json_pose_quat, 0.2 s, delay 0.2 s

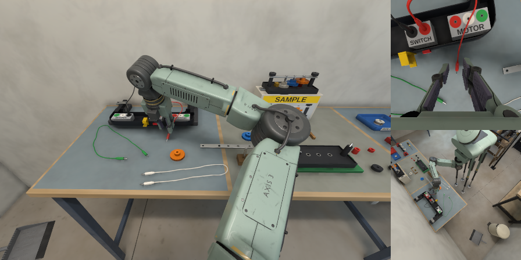R 748 117 69, 31 -8 -95, -23 -97 0, 30. Base. Head 0 38. Camera 242 0 442, 79 0 -61, 0 -100 0
{"arm": {"position": [0.748, 0.117, 0.069], "rotation": [0.020, 0.980, -0.116, 0.163], "gripper": 0.030}, "base": [0.000, 0.000, 0.000], "head": [-0.001, 0.661]}

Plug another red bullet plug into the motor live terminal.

{"arm": {"position": [0.757, 0.112, 0.041], "rotation": [0.024, 0.977, -0.134, 0.166], "gripper": 0.021}}
